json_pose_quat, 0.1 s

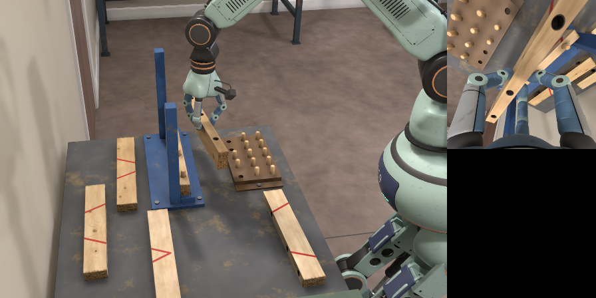R 517 -107 151, 3 0 -100, 95 31 3, 23, tips 0 -24 146, 13 11 143, -13 11 144. Base. Camera 488 1095 876, -2 -83 -56, -100 2 1
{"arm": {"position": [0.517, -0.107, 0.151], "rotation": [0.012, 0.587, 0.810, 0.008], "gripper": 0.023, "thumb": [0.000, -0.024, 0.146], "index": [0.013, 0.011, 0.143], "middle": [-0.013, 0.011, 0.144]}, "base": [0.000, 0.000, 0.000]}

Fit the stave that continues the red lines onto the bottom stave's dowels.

{"arm": {"position": [0.520, -0.121, 0.133], "rotation": [0.002, 0.633, 0.774, 0.003], "gripper": 0.008, "thumb": [0.000, -0.012, 0.142], "index": [0.009, 0.005, 0.140], "middle": [-0.009, 0.005, 0.141]}}
